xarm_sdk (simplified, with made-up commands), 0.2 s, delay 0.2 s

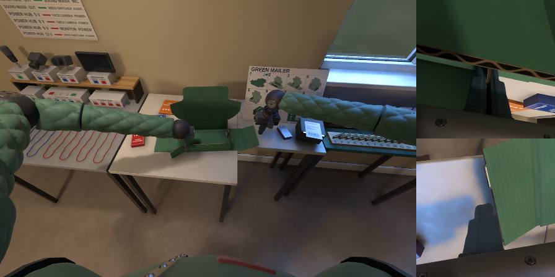R 757 -278 61, 0 9 -100, -4 100 9, 0. L 769 123 34, 60 3 -80, -5 100 0, 2. Base. Head 0 50. Camera 139 -3 753, 64 0 -77, 0 -100 0
right.set_servo_cartesian([756.7, -277.8, 61.5, 174.7, 0.3, -178.0])
right.set_gripper_position(0)
left.set_servo_cartesian([769.0, 123.0, 33.9, -180.0, 36.7, -177.3])
left.set_gripper_position(16)
base.move(0.0, 0.0, 0.0)
head.move(-0.1, 49.9)

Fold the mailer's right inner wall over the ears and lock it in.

right.set_servo_cartesian([758.4, -281.1, 39.8, 175.8, 0.2, -178.0])
right.set_gripper_position(3)
left.set_servo_cartesian([768.1, 123.2, 27.8, -179.8, 36.3, -177.4])
left.set_gripper_position(0)
base.move(0.0, -0.1, 0.0)
